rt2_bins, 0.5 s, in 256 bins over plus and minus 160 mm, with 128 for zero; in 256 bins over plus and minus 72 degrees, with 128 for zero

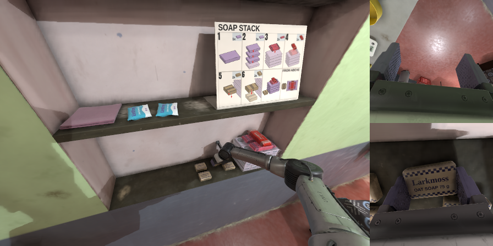R 497 -621 19, 32 -11 -94, -33 -94 0, 74. L 486 388 409, 0 0 -100, 0 -100 0, 94. Head -42 33. Camera 226 -60 716, 62 -57 -54, -67 -74 0

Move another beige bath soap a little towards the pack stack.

0 125 121 148 128 128 125 92 128 128 128 128 128 128 0 128 128
